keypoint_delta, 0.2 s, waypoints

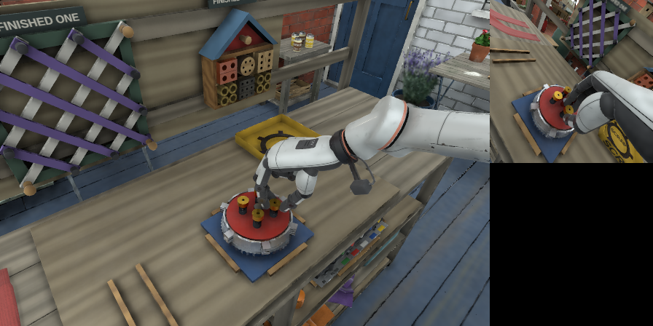R 85 491 471, -14 99 5, -90 -15 41, 15, tips 20 49 176, 35 86 178, 8 83 177, -14 58 82, -31 58 74. Base. Camera 614, 2 63 78, 100 -3 0

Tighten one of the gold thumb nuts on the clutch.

R499499499504500497495499500t500499500i500502500m501502500r500500502l500500501 B500500500
